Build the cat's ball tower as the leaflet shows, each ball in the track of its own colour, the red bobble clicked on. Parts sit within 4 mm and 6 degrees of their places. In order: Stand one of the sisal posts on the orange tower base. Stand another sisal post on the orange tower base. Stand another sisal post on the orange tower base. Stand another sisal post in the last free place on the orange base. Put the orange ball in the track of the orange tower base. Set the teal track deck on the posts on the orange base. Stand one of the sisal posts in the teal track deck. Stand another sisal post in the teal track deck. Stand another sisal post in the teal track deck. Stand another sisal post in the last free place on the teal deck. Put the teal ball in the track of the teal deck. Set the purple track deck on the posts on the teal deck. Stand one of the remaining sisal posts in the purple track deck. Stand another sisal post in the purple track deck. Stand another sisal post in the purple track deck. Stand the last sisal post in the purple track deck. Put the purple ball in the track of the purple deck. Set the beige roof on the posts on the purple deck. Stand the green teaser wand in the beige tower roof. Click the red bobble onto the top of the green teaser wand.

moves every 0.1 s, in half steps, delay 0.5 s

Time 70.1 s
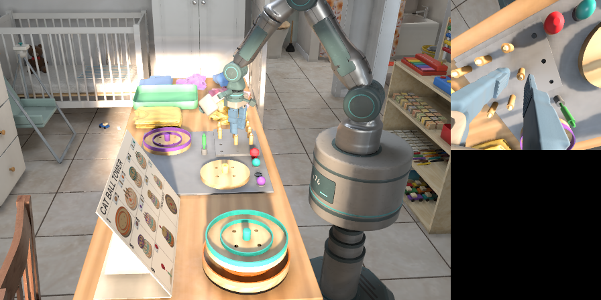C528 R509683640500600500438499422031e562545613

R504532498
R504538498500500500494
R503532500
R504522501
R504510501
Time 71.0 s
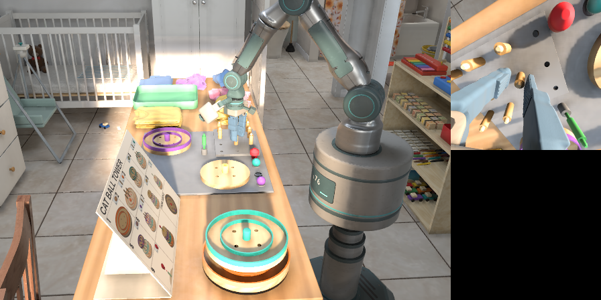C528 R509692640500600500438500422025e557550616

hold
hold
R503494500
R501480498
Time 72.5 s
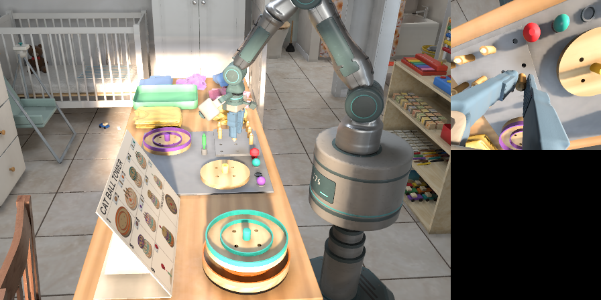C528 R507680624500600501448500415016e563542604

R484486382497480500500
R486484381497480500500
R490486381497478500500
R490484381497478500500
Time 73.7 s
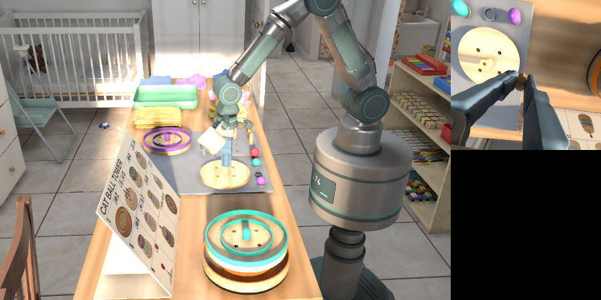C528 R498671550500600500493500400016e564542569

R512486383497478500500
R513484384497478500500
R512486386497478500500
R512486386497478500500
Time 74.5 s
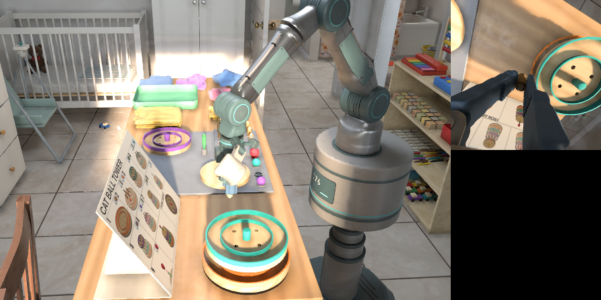C528 R501666502500600499524499403016e565549548

R508532430497488500500
R503542460
R501538486
R502522497
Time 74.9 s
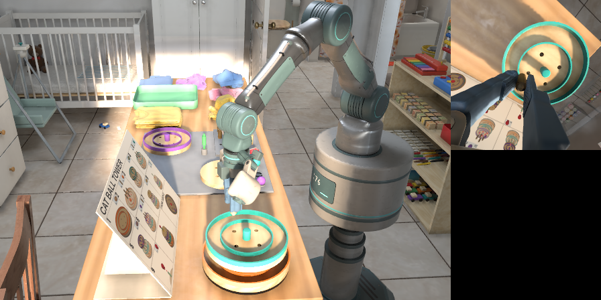C528 R503664478501600499538499408016e564558535

R503508502
R502500504
hold
hold
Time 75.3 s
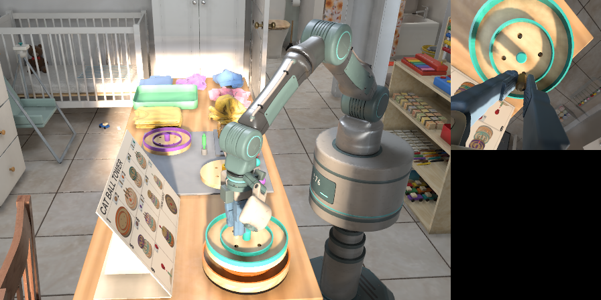C528 R504671465501600499545498411016e562566528

hold
R500500503500498500500
R500504503502498501500
R502506504
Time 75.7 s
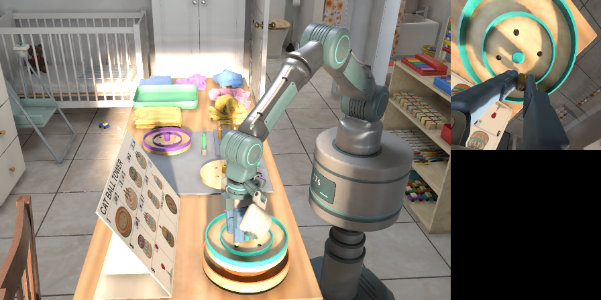C528 R504673465501600498545498411016e562566528

R503508502
R502508504
R500510503
R500506503
hold
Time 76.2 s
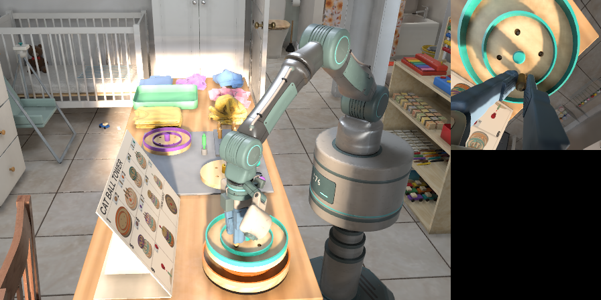C528 R504674465500600499545499411016e562566527

hold
R502500501499500502511
hold
hold
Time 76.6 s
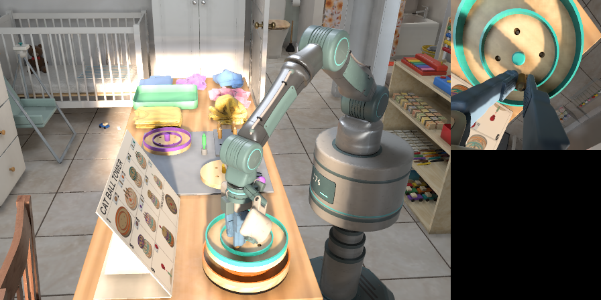C528 R504677465500600499545499411016e561567527

R500498503
R502490504
R503476500
R503458500500500500503
R502430504
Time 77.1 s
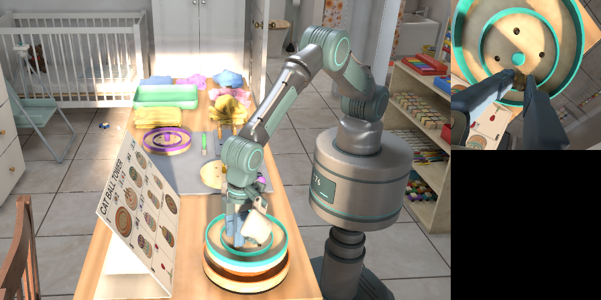C528 R504677465500600499545499411027e561567527

R503416522500504500500
R507428560500512500500
R511454597501518498500
R513478618501522498500
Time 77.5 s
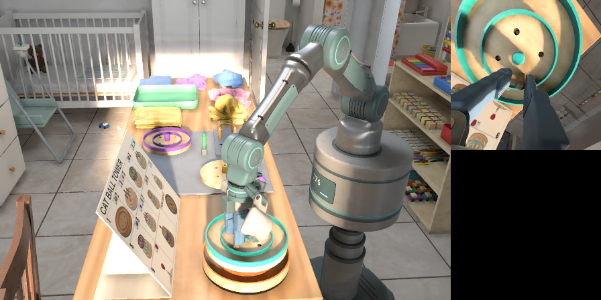C528 R504673464500600499545499411030e562566527

R513494621500522500500
R515504622500522500500
R515506622501522498500
R515508622501522498500
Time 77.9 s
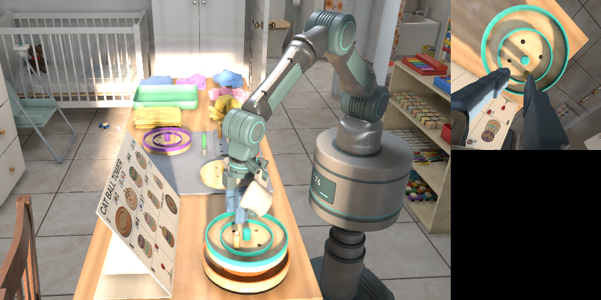C528 R505660475500600499539499408030e566555536

R515508622501522498500
R515508622503522500500
R514508624503522500500
R512508623503522500500
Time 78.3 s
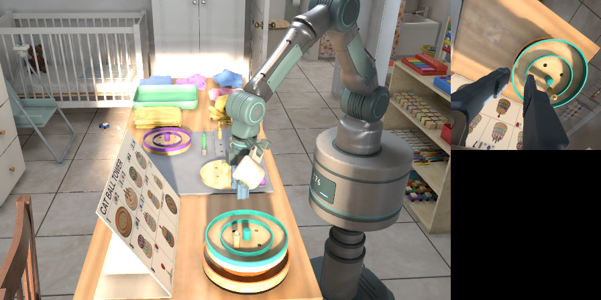C528 R508660499500600498524498403030e571545550

R513508621502522501500
R515508622502522501500
R515508622503522500500
R513508621503522500500
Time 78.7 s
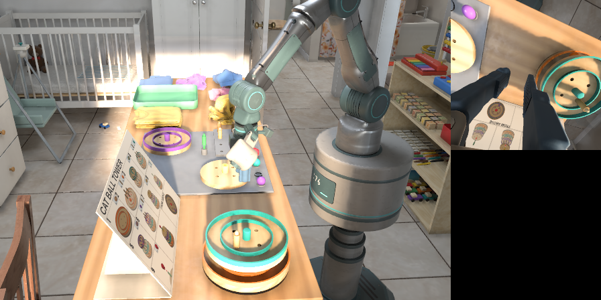C528 R511663523500600498509498400030e574538562

R513508621503522500500
R513508621503522500500
R513508621503522500500
R513510621503522500500
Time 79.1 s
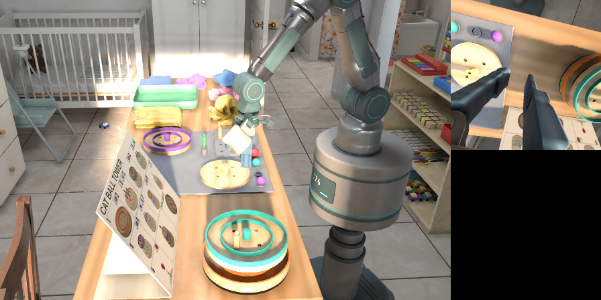C528 R514665548500600498493498400030e578535573

R513508621503522500500
R513508621503522500500
R513508621503522500500
R513510621503522500500
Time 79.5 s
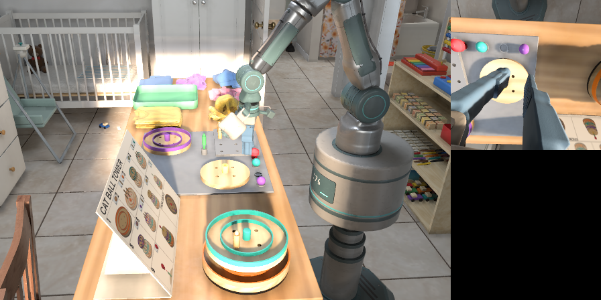C528 R516667569500600499479499402030e579533580

R513510621503522500500
R513510621503522500500
R513512621504522501500
R513520618504522501500
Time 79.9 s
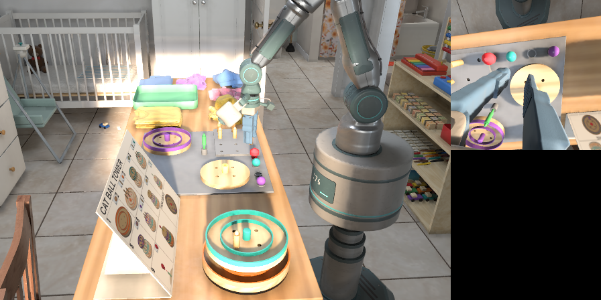C528 R519669597500600499462499408030e580533591

R511530607503520500500
R508538584503514500500
R506542558503508500500
R502536530
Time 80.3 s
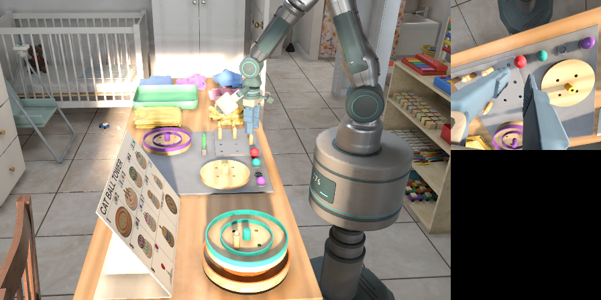C528 R522672621500600499448499415030e578534601

R501526511502502501500
R502512501
hold
hold
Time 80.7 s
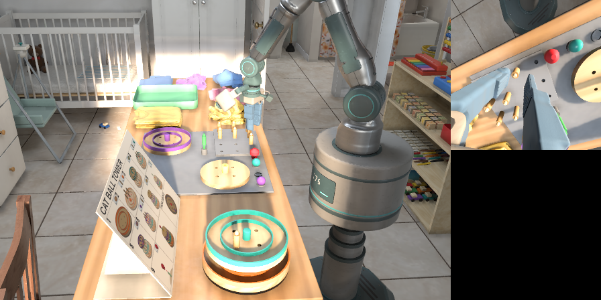C528 R524679639500600499439499421030e573539612

R501502498
R501512498
R503524500
R503534500
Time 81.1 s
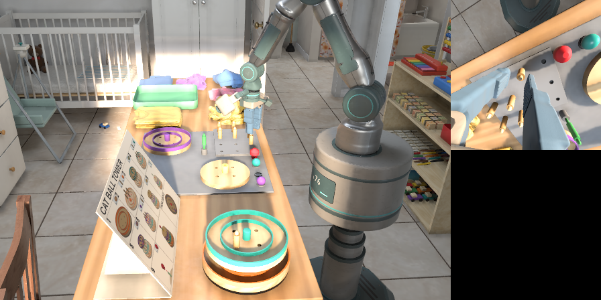C528 R524683641500600500438500422030e570540614

R503536500502500501495
R503530500
R503518502
R503508502500500500500
R503502502500500500487
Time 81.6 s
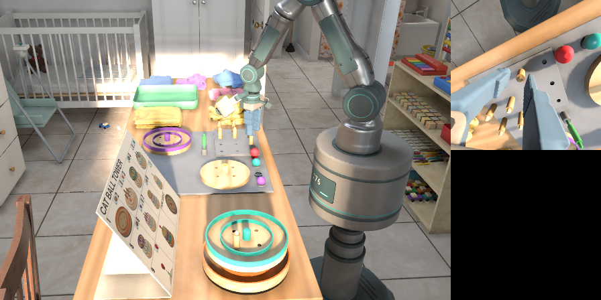C528 R524687641500600500438500422030e567543615

hold
hold
hold
R501498498500500500495
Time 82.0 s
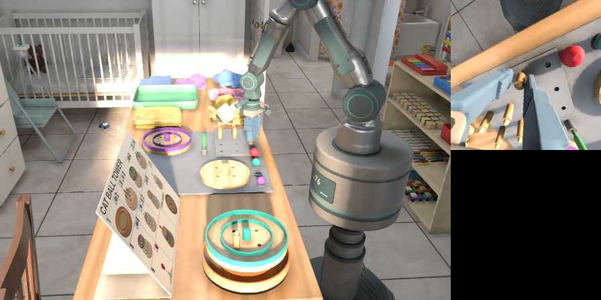C528 R524693641499600501438500422025e564545617

hold
hold
hold
R503488500
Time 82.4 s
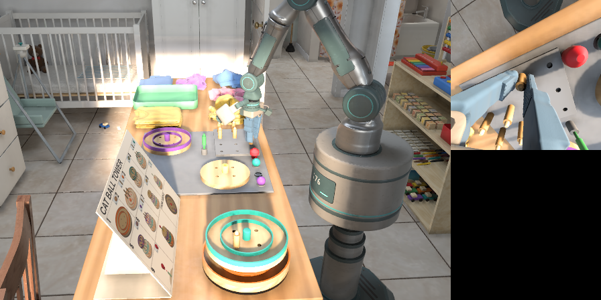C528 R524693641500600500438500422016e564546618

R503472500
R503450487
R501436466
R500436434
R498450408
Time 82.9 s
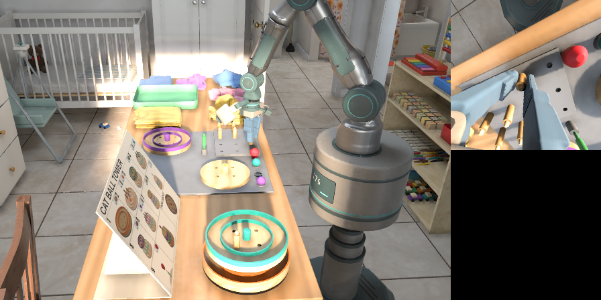C528 R524693641500600500438500422016e564545617

R498466390
R496478384
R498484380
R498486380
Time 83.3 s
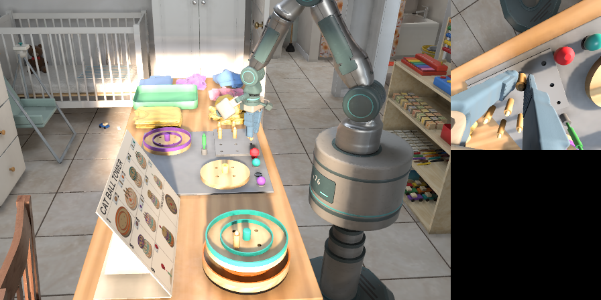C528 R524683637499600501438500422016e571539610

R498486380
R498486380
R498488380
R496488381
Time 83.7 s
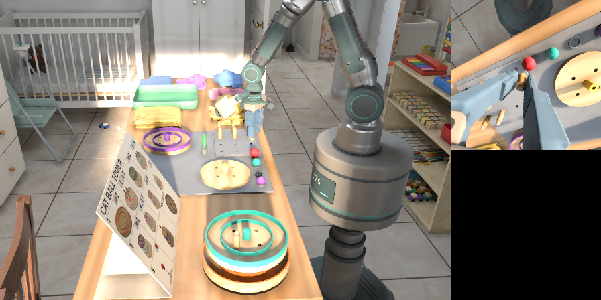C528 R523677615500600501438501421016e576535598

R496488381
R497486379
R497486379496500502500
R498488380
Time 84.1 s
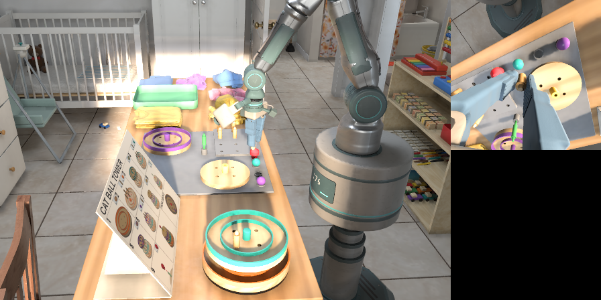C528 R522674591500600501438501421016e578533587

R497488382
R496488381
R496488381
R496488381
